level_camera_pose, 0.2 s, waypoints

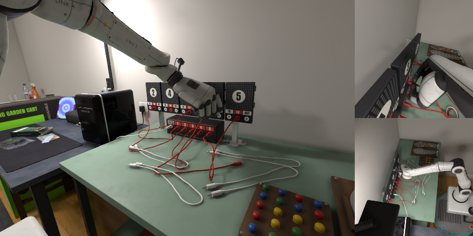R 116 195 667, 26 89 36, 80 0 -60, 0, tips 25 53 155, 26 79 157, 9 63 91, -14 61 81, -31 58 73. Base. Camera 1097, -2 28 96, 100 6 0
R529549417526589536580500440000t500500500i500500500m500500500r500500500l500500500 B500500500

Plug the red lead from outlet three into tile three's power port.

R529549417526589536580500441000t501505498i501496498r499500499l500501499
